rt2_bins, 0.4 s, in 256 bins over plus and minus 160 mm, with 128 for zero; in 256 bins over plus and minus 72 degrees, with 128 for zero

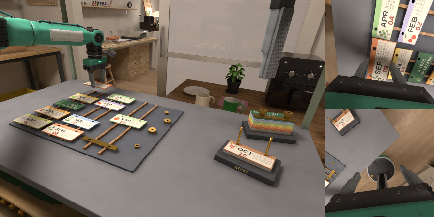R 497 -59 334, 0 0 -100, 0 -100 0, 110. L 482 804 76, 0 -1 -100, -83 -55 0, 57. Base. Camera 269 -131 387, 48 76 -43, 86 -51 4

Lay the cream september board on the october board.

0 128 128 128 128 128 128 0 153 55 164 129 128 125 148 128 128 128
